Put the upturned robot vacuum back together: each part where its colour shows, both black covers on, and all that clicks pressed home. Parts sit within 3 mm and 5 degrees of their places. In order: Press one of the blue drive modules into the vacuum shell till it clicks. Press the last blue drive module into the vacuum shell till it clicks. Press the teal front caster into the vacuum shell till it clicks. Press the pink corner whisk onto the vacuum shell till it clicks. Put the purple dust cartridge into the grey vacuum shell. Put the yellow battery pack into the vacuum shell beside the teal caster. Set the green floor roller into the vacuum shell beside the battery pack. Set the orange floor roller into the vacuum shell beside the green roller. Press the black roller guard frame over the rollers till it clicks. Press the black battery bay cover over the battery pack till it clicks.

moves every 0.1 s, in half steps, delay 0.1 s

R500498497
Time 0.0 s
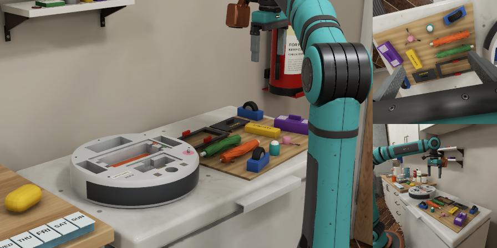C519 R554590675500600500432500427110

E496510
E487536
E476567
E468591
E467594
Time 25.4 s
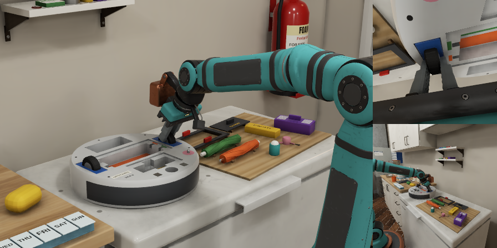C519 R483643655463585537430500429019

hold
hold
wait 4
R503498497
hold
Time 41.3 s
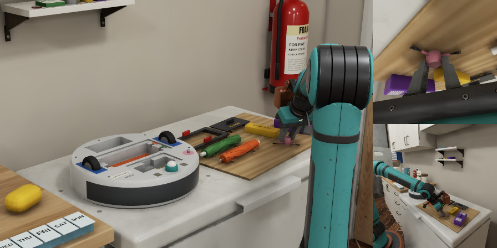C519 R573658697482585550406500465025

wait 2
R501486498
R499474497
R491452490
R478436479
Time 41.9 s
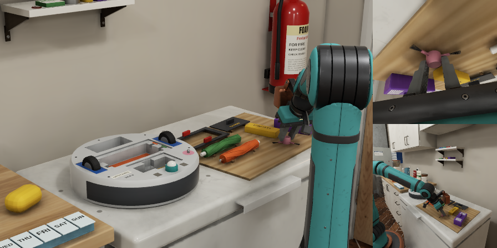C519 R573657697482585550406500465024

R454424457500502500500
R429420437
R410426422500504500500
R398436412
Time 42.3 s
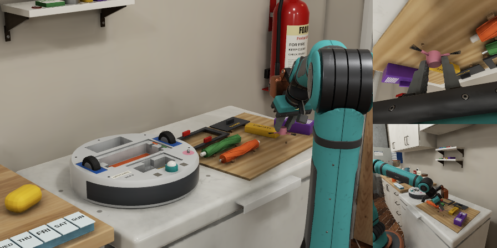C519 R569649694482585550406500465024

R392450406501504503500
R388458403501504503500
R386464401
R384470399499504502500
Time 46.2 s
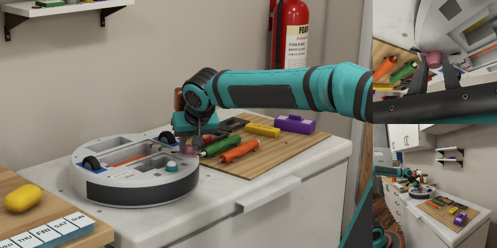C519 R498641634484583553404499472024

R501494496498500499500
hold
hold
hold
R501494496500500500514
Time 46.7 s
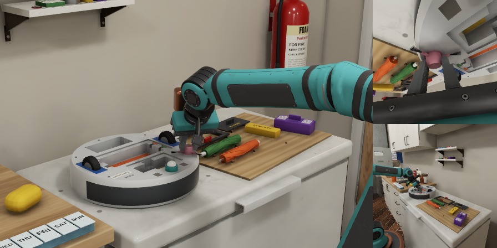C519 R498641634485584552404499473024

hold
hold
hold
hold
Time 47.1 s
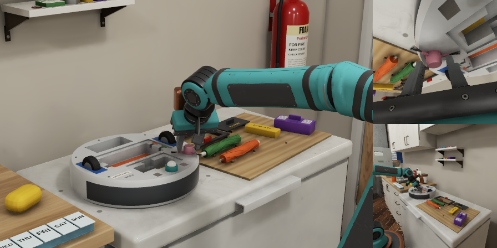C519 R498641634485584552404500473038

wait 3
R502498501
hold
hold
R502498499
hold
R502498499
hold
hold
R502484499
R506470502
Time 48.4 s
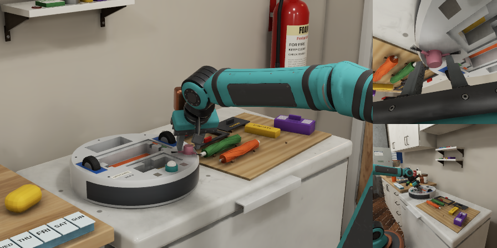C519 R498641634485584552404500473038

R518460518500502500500
R537458538500506500500
R562466566500512500500
R582474587500520500505
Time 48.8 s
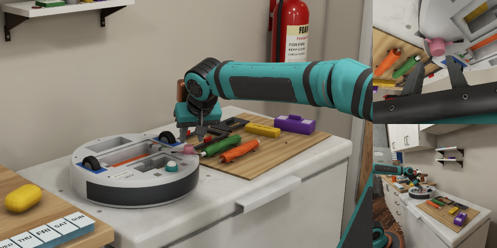C519 R501636637485584552403499474038

R597482604502524501500
R603488611502528500503
R608492613502528498500
R609496613502530498503
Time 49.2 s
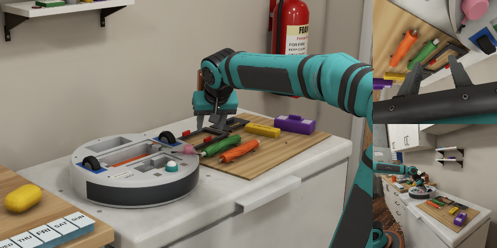C519 R515633652491584553401499486046

R610498615502530498500
R610500614502530498504
R610502616502530498500
R611502615502530498503
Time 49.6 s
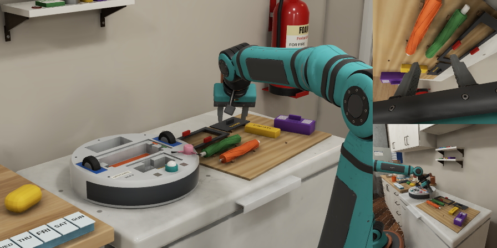C519 R531633670500584554400499501053

R609504615504530498500
R610506613504530498503
R608508613504530498500
R609510612502530498500
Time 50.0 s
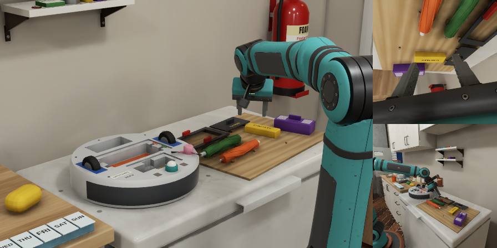C519 R547634687508583554401499516059

R608512612502530498500
R609514611502530498500
R608516612502530499500
R607518612504530499500
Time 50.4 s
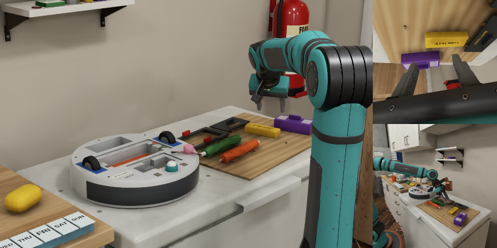C519 R564636704517583553405500531059

R604524610504528499500
R598528603503526497500
R581534585501520497500
R561534564
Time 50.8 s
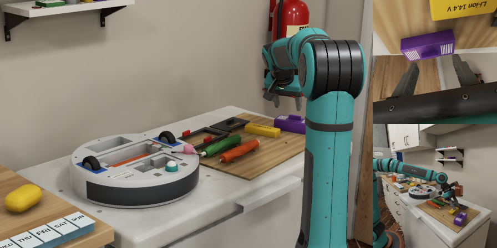C519 R577640719524583551410500543059

R537526537502506499500
hold
hold
hold
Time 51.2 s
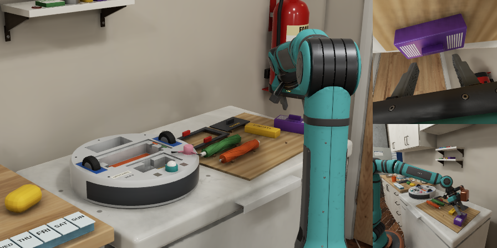C519 R585644728527583550412500548059

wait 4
R498498496
R498496496
hold
R498496496
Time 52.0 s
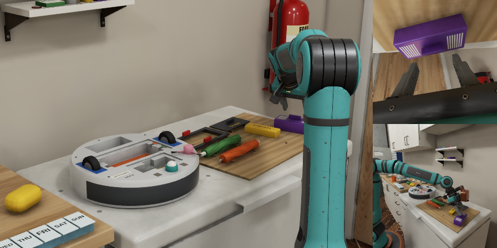C519 R585645728527582550412500548059

hold
hold
R501510497
R501522497
R501532497
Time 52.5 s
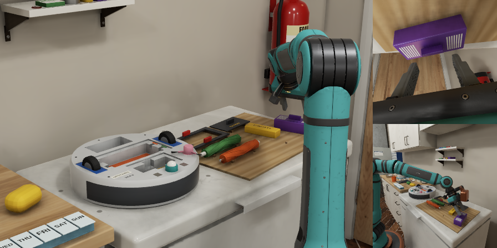C519 R585645728527582550412500548059

R499532498
R498522496
hold
hold
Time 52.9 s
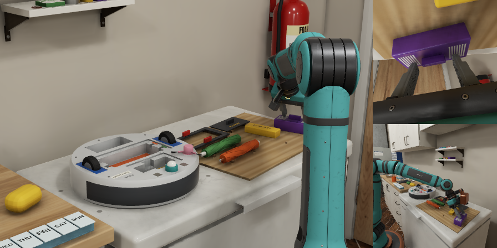C519 R585650728527582550412500548059

R501498497500500500460
R501496497500500500460
R501496497500500500460
R501496497500500500461
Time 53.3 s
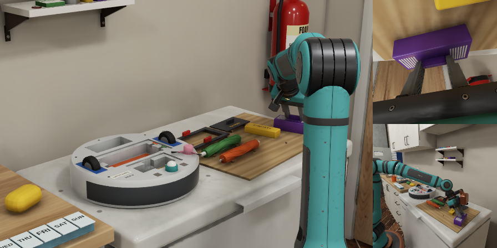C519 R585651728527582550412500548039

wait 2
R501486497
R498474496
R485454490
R468440479
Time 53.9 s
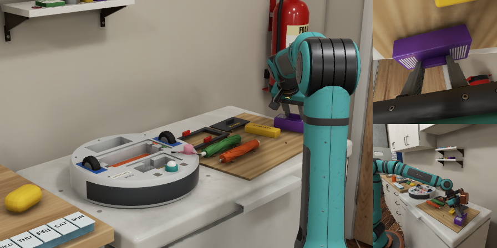C519 R585649728527582550412500548039

R436432462500490500500
R410434447500480500500
R386440436500470500500
R375448429500466500500
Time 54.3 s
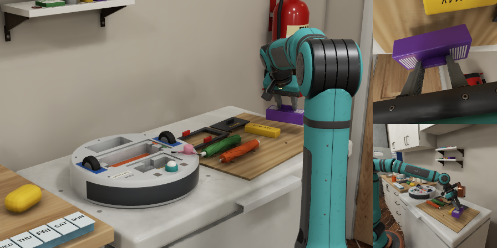C519 R576640722525582551410500543039

R368456426500464500500
R364462425501462502500
R363466423501462502500
R362470422501460502500
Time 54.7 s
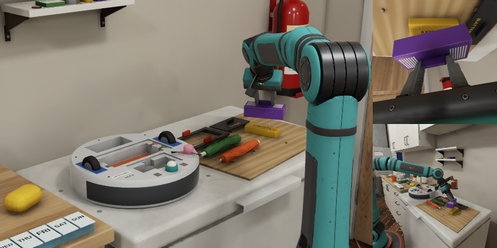C519 R556633712515582555403501526039

R364474422499460502500
R363476422498460502500
R362478422498460500500
R361480419500460500500
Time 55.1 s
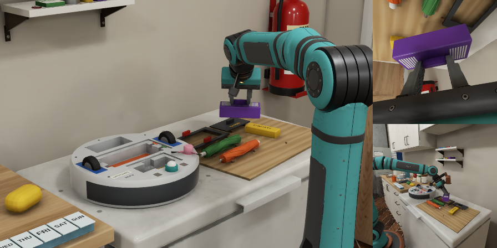C519 R535629700504583556400500506039

R359482418500460500500
R360484419500460502500
R361484420500460502500
R361488420500460502500
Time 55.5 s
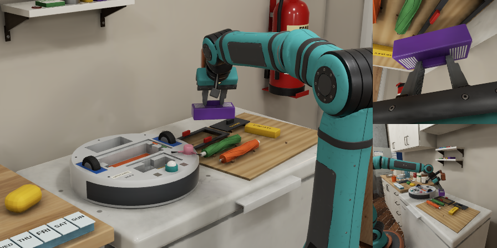C519 R514627689493582556401501485039

R360488418500460502500
R361490417500460502500
R361492417499460502500
R361494417499460502500
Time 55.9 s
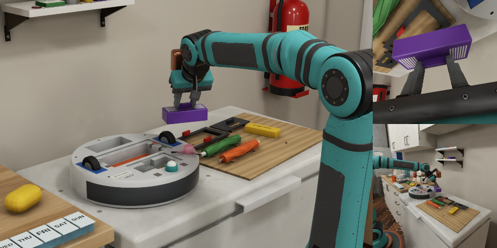C519 R493626677481582553406501465039

R360496418499460502500
R359498418499460502500
R360502418499460502500
R362506416499462502500
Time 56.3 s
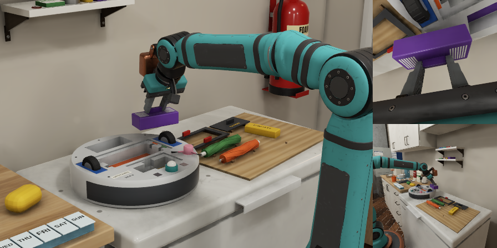C519 R475625666472583549414501449039

R365512418499462502500
R371518422500464500500
R392526436500474500500
R419532452499484501500
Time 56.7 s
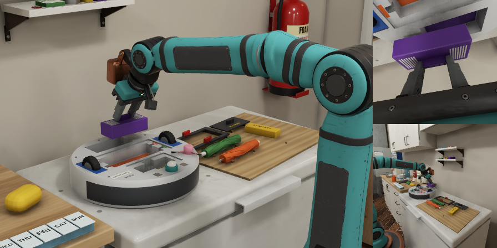C519 R452627653462583542427501432039

R451526470
hold
hold
hold
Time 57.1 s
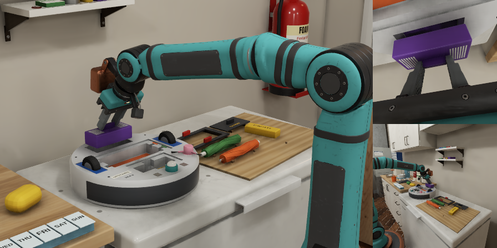C519 R444631648460583539430500428039

hold
R501498499
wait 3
R503498500
hold
hold
R504506499501500499500
R504516499503500500500
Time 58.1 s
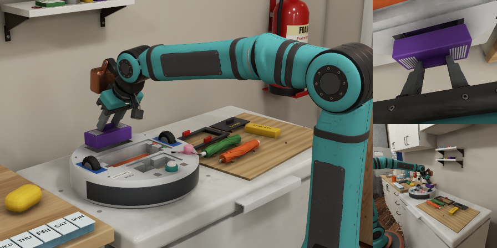C519 R444632648459583539430500428039

R504526499
R501532499
R501536499
R501536499
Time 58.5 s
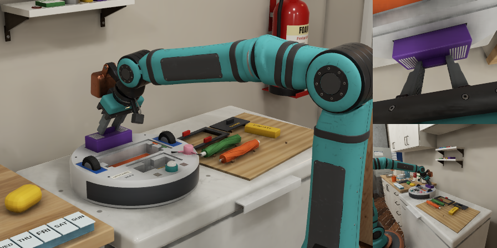C519 R444635648460582540430500428039

R501524499
hold
hold
hold
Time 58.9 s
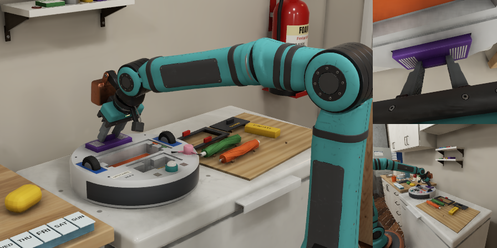C519 R444640648460582540430501428039

hold
R501510499
R501518499
R501520499
hold
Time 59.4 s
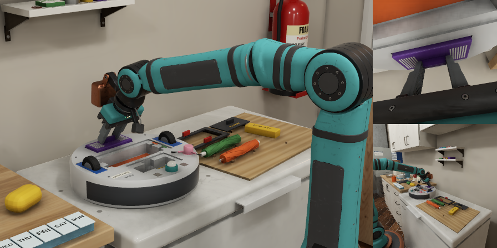C519 R444641648460582540430501428039

hold
hold
R503500500500500500514
hold
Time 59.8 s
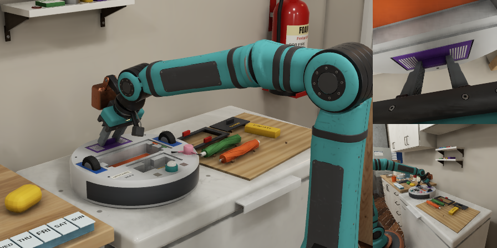C519 R444643648459582540430500428039

hold
R501498499
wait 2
R501482499
R504468501
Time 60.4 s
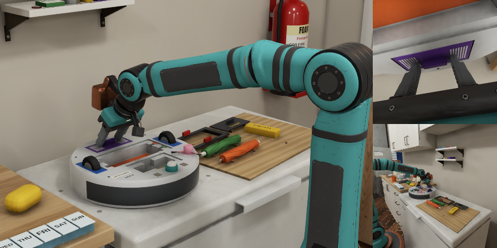C519 R444643648459582540430500428053

R518454510
R541450522
R570456541500498500500
R598466558499496499500
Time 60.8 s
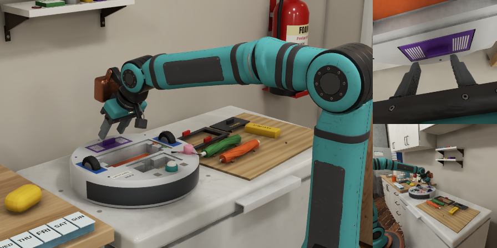C519 R447637650459582540430500428053

R615478570500494497500
R624486575500494497500
R626492576500492500500
R629496577500492500500
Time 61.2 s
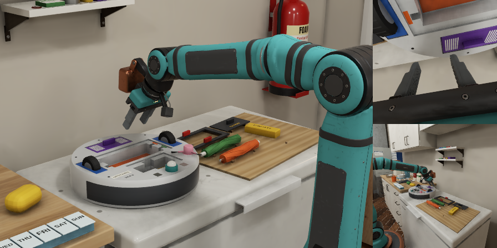C519 R464634660459583538432500426053

R629502577
R630506578500494497500
R629508576500494497500
R629508577500494497500
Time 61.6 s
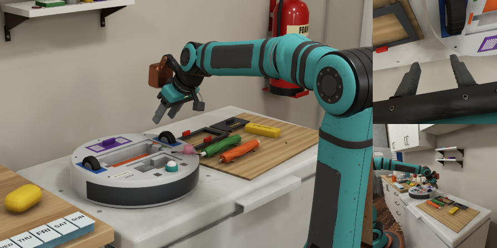C519 R480634671457583536435500424053

R629510577499494498500
R630512577499494498500
R628514576499494498500
R629514576502494499500
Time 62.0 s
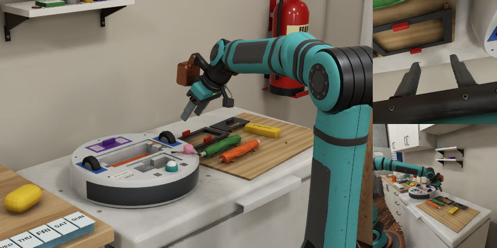C519 R502636684456583534438500421053

R627516576502494499500
R628518576500492497500
R626522575
R627524575499494498500
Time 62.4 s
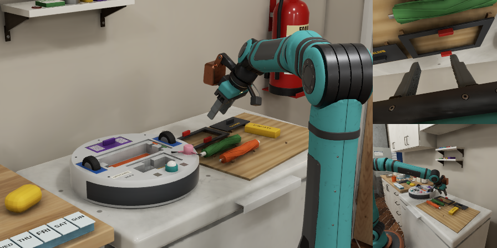C519 R519638694455583533441500419053

R625526575499494498500
R625530573499494498500
R622534571499494498500
R615540567501494497500
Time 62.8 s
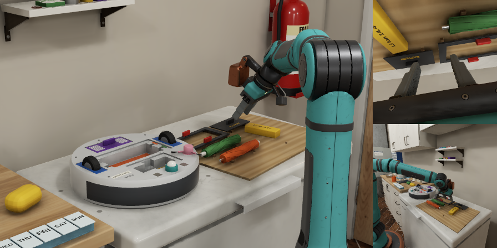C519 R541643708455584530444500417053

R594542555
R570542541
R543530522
R521518510500500500500
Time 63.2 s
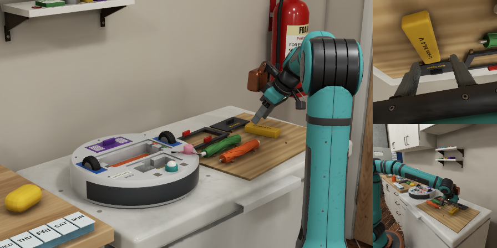C519 R555650716455584529446500416053

hold
hold
R502498499
hold
R501498497
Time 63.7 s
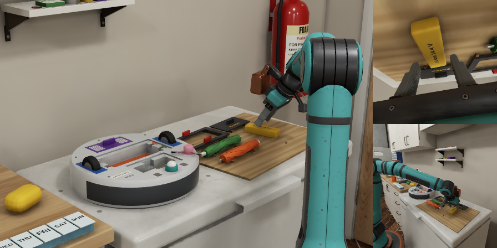C519 R557652717455584529446500416053

R501508497
R501520497
R501528497
R501528497
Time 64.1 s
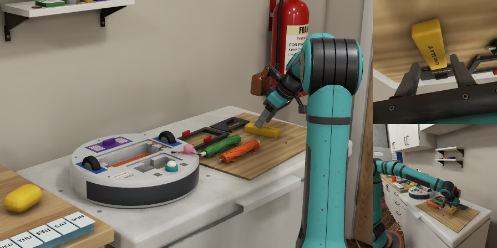C519 R557653717455584529446500416053

R500520496
hold
hold
R501498497502500499460
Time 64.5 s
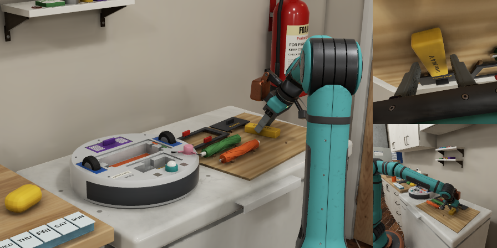C519 R557657717455584529446500416053

R501496497500500500460
R501496497500500500460
R501496497500500500490
R501496497500500500490
R501496497500500500490
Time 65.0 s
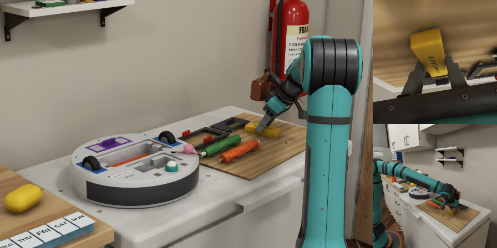C519 R557657717455584529446500416037

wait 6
R498494497
hold
hold
hold
R501496497
hold
hold
R501486497
R500472496
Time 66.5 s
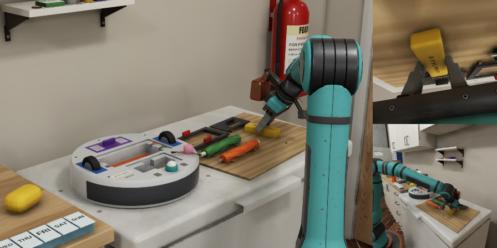C519 R556657717455584529446500416037

R491454487
R481438474503498501500
R459428448503488501500
R441426422500476500500
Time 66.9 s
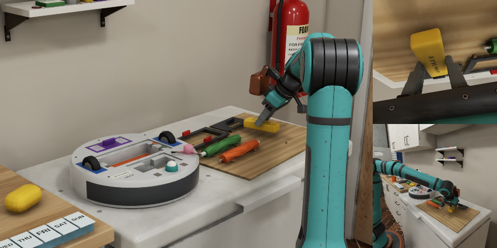C519 R555651715454584529446500416037

R424430401500464500500
R413438391500458500500
R411448384500454500500
R407454382498452501500
